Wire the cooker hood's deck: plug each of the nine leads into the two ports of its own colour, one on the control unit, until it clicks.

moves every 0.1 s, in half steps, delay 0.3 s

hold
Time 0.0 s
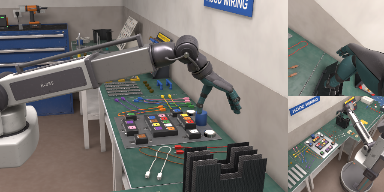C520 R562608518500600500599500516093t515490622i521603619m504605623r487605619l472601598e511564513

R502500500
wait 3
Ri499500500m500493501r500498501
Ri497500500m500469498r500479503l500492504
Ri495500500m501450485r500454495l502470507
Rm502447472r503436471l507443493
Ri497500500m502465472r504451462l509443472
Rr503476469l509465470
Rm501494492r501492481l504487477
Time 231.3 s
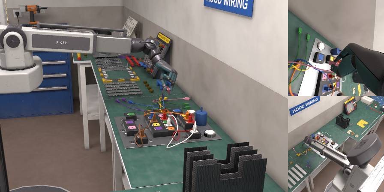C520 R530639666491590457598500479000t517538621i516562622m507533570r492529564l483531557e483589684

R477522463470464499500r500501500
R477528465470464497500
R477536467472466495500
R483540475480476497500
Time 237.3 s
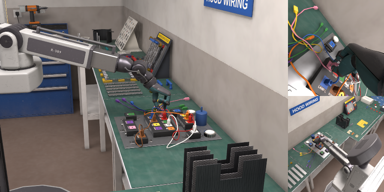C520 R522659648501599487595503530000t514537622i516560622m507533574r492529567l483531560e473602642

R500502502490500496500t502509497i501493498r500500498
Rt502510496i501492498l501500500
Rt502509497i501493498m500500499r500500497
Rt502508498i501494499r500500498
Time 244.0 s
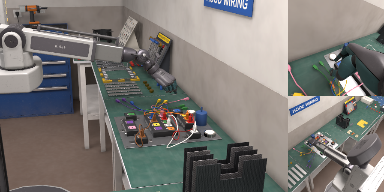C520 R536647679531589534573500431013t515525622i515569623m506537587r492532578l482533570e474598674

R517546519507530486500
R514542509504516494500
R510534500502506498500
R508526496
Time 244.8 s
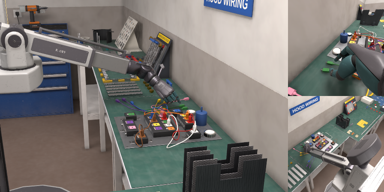C520 R543663689559577525539500408013t515525622i515569623m506537587r492532578l481533570e478618692

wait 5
R524512493498496504500t500503500i500498500
R543524486496492508500t500506498i501494499m500499499r500499499l501500500
R541528486496494508500t499500500i500501500m500499500r500499500
R528526491498496506500t500502500i500498500
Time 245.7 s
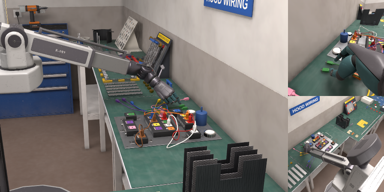C520 R545664688558577525540500408012t515526622i515569623m506537587r492532578l481533570e480619692

R514522493t501512497i501488498m500499497r500499497l501499498
R506518494t500499500i500502500m500501500r500500499l500500501
R502514496t499497501i499504500m500501501
R502512496t499493502i499507501
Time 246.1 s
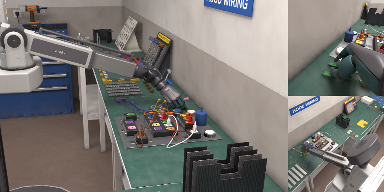C520 R551670686554580526543500410003t516531621i516563622m506536586r492531578l482532570e487623690

Rm500500501
Rt499499501
Rt499504499i501495499m500499498r500500498l501500499
Rt499507498i501492498m500498496r500499496l501499496
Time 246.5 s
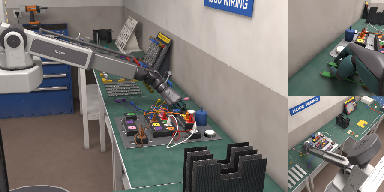C520 R551671686554580526543500410006t516530621i515567623m506537587r492531578l482532570e487624689

R504506500t499508498i501493499m500498496l502499496
R502502500t499511497i501491498m500498496r500499496l502499496
R500498500t500512496i502490497m500498496r500499496l501499496
R500496500m500499496r500499496l501499496
Rt500507498i501492498m500499496r500499496l501499496
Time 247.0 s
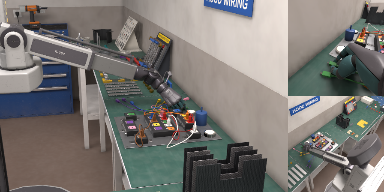C520 R551671686554580526543500410000t517535620i516560622m506535583r492530575l483531566e487624689

Rt500503500i500497499m501499496r500499496l501500497
Rm501499496r500499496
Rm500499496r500499496l500501499
Rm500500497r500500497l500501499
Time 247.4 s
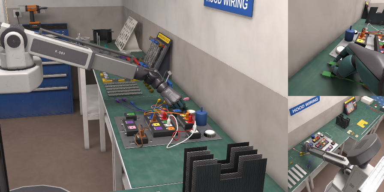C520 R551671686554580526543500410000t516537620i517560622m506533579r492529571l483530562e487624689

hold
hold
R502484498t501504499i500496500m500500499r499501498
R500464498
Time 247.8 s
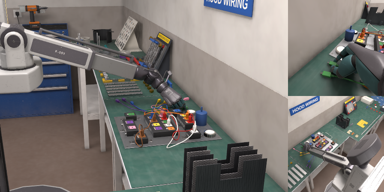C520 R551671686554580526543500410000t516536621i516561621m507532574r492528567l483531559e487624689

R498442494500498502500
R498426488498492504500t501506499i501493499r500500498
R495418480492478510500t501507498
R493418474489464518500t501508498
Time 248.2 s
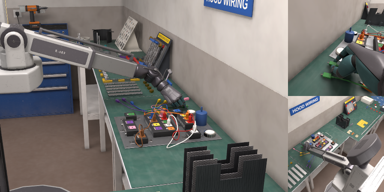C520 R551666686553581526543500410000t516536621i516561622m507532573r492529566l483531558e487617689

R493426472485458521500
R493436470483456521500
R491444468481456519500
R489450468481456519500
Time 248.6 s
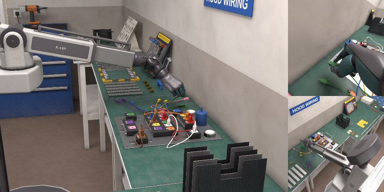C520 R549649682540587529559500420000t517536622i516560622m507532573r492529566l483531558e486600680

R489458468479456517500
R489462466477456515500
R487466467476456513500
R487470467474458511500
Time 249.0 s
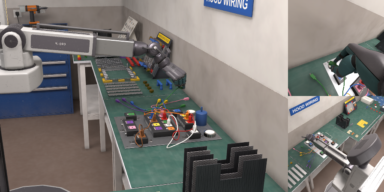C520 R547638676520594527579500439000t517536622i516560622m507532573r492529566l483531558e488589672

R487476467474458507500
R487476467474456505500
R485480467472456505500
R483484467472458503500t500509497
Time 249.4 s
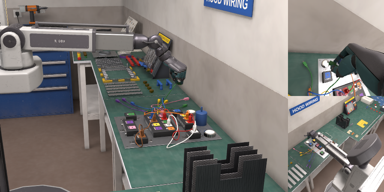C520 R543630668503599511596500471000t517536622i516560622m507532573r492529566l483531558e488579662

R483486467474458501500
R483488467474456499500
R483492467474456495500
R481496465474458493500
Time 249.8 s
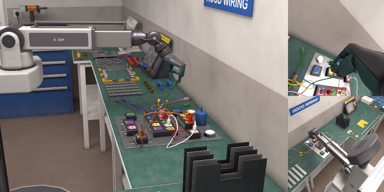C520 R539626660500600492600500503000t517536622i516560622m507532573r492529566l483531558e485575656

R479500465474458491500i501493499
R479502465474458491500i501494499
R481504465476458489500t501510496i501492498m500500499r500500498
R481508467477456487500t501509497i501494499
